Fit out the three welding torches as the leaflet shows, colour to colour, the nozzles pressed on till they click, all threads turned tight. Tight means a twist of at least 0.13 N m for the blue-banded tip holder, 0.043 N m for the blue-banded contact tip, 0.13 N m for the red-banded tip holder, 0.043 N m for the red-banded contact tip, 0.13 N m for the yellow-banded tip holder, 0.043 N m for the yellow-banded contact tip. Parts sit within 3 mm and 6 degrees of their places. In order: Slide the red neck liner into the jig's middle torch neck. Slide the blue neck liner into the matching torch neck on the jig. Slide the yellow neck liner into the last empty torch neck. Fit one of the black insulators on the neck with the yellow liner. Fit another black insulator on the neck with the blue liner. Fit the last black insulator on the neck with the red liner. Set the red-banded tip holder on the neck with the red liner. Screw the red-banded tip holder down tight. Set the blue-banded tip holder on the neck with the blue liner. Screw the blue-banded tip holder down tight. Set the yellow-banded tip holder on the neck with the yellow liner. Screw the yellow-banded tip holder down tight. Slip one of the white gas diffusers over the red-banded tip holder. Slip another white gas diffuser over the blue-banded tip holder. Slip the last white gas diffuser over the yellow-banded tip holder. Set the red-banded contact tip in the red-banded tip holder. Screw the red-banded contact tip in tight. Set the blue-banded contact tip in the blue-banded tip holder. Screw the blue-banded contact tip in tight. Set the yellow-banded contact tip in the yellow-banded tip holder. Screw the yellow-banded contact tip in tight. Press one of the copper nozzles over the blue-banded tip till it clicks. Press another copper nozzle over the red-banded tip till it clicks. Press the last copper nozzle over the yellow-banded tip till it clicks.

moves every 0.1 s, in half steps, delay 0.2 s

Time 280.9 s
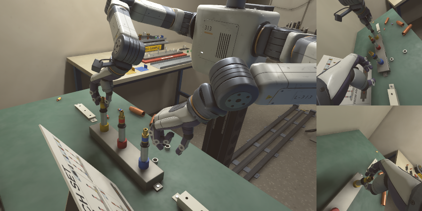C529 R458588411500600500412500548018t513530624i524563625m506564625r490542556l478541551e463515476 L513583351500600500588500453029t515475624i524431625m506431625r490459566l479461560e613531348

R500500502500384500500m501501500l500499503e466488601
R500500502500384498500r500500502l500500502
R498500502500386498500t501500500r500500502e474506601
R498500502498392498500l501500502
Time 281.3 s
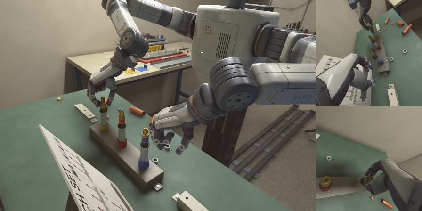C529 R459588411500600501405500469019t514529624i524564625m506564625r490541561l478540555e456511493 L513583351500600500588500453029t515475624i524431625m506431625r490459566l479461560e613531349

R498500502498400498500r500500502e491500564
R498500500498412498500r500500502l500500502
R496498498498424500500l500500502e499500526
R496500498500432498500r500500502
